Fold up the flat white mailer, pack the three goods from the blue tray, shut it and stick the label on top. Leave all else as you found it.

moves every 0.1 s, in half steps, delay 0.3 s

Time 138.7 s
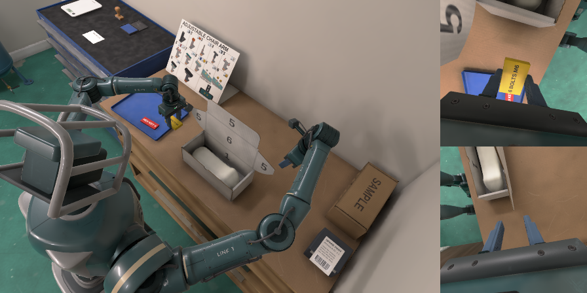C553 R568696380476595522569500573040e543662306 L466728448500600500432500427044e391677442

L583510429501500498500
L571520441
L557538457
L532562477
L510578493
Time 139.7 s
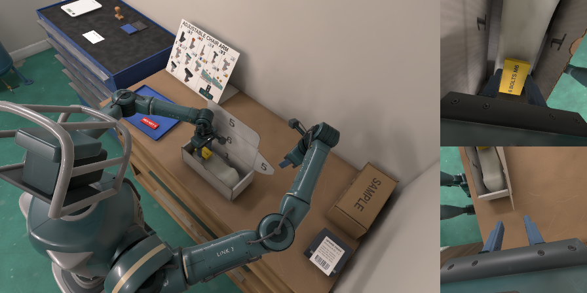C553 R568696380476595522569500573040e543663306 L497745422500600500431500427044e423685433

L497500500500500500511
hold
L500500500
hold
L500492500
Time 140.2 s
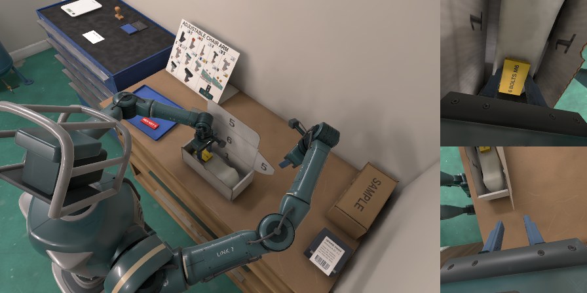C553 R568696380476595522569500573040e543663306 L497749422500600500431500427048e423686433

L500450500
L496406505
L477398520
L450418540
L429452559
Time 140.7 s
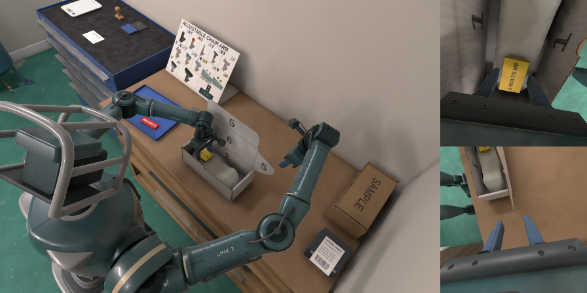C553 R569696380476595522569500573040e543663306 L497744422500600500431500427055e423684433

L414480568
L409494572
L408500574
L408510574499496502500
L410522570499494502500
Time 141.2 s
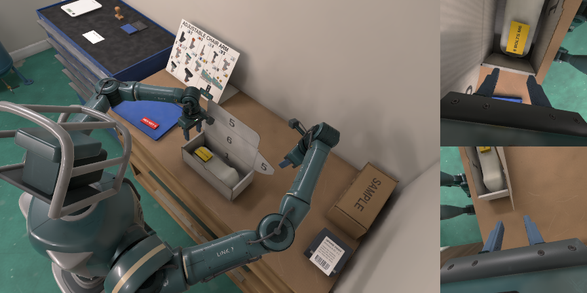C553 R568696380476594522569500573040e543663306 L482726434501600500431501427055e407676439

L413536567500492503500
L414546566502488501500e426506495
L415550564500486500500
L415550564500488500497
L413552563500488500497
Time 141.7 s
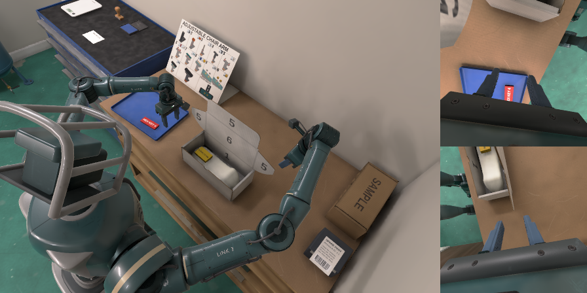C553 R568696380476594522569500573040e543663306 L458730454500600500434500425055e383678441

L421548559500488500500
L451528536502492501500
L483510512
hold
hold
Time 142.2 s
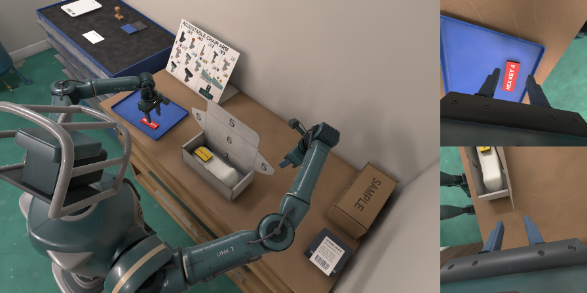C553 R568696380476595522569500573040e543663306 L435744471501600500444500417052e367681439

hold
hold
hold
L488532509
L478564516
L480566513
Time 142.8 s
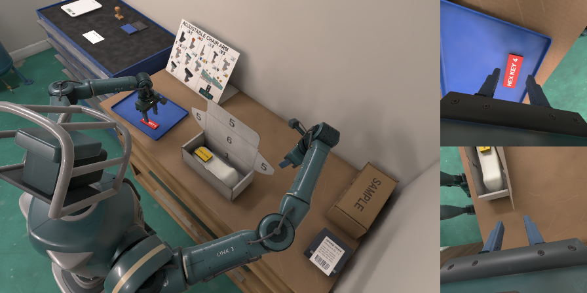C553 R568696380476595522569500573040e543663306 L432745473500600500445500417052e366681438

L491550506500498500500
L497526500
L500508500
hold
L500500500500500500490
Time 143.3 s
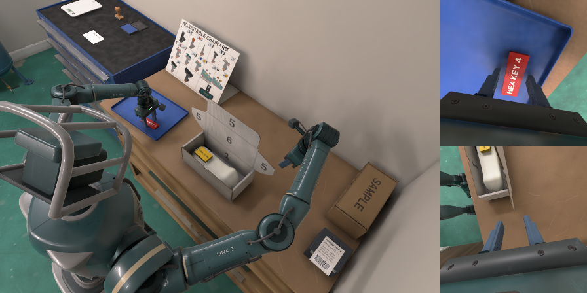C553 R568696380476595522569500573040e543663306 L429759475500600500446500416052e366685438

hold
hold
hold
L500500500500500500489
hold
hold
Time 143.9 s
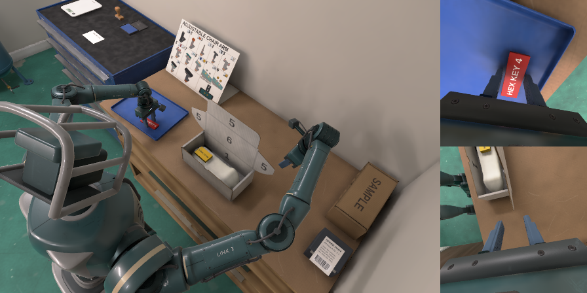C553 R568696380476595522569500573040e543663306 L429759475500600500446500416042e366686438

hold
L500500500500500500496
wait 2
L505452496500502500500
L516406489
L541404471500506500500
L567428453500510500500e534478511
